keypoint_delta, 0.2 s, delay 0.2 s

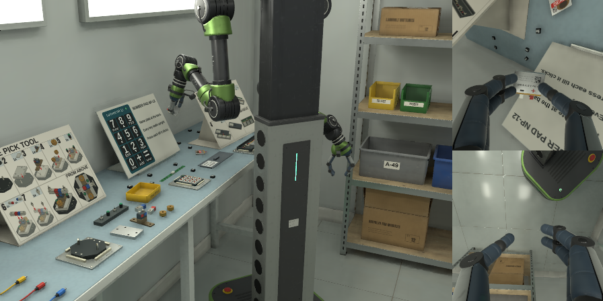R 526 816 2180, 1 100 0, -96 1 29, 43, tips 0 -30 145, 12 29 147, -12 29 147. L -233 530 2261, -16 79 60, -37 51 -78, 34, tips 0 26 145, 12 -25 147, -12 -26 146. Base. Camera 1632, 0 31 95, 100 0 0

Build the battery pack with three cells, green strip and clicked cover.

R503501500503500498494500501t500500500i500500500m500500500 L503499500505492511495507488t500489497i500509497m500507498 B485407522
